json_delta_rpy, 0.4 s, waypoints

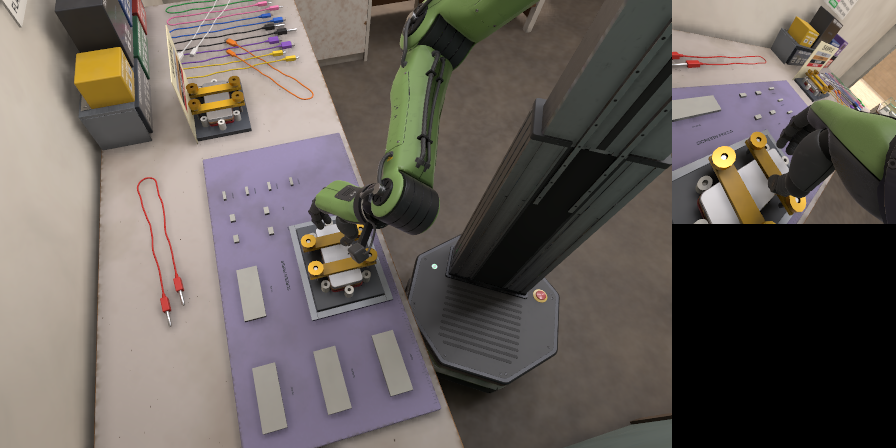R 270 -450 99, -1 -4 -100, -47 -88 4, 36, tips 15 21 124, 24 73 125, 6 72 125, -10 40 66. Base. Camera 613 -343 728, -49 -15 -86, -30 95 1

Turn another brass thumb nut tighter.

{"arm": {"position": {"x": -1.6, "y": -0.7, "z": 0.6}, "rotation": {"roll": 0.1, "pitch": -0.1, "yaw": 0.0}, "thumb": {"thumb_x": 0.1, "thumb_y": -0.6, "thumb_z": 0.2}, "index": {"index_x": 0.2, "index_y": 0.2, "index_z": -0.1}, "middle": {"middle_x": 0.0, "middle_y": 0.7, "middle_z": -0.5}, "ring": {"ring_x": 0.0, "ring_y": 0.0, "ring_z": 0.1}}, "base": {"forward": 71.4, "left": -3.9, "turn_left": -6.7}}
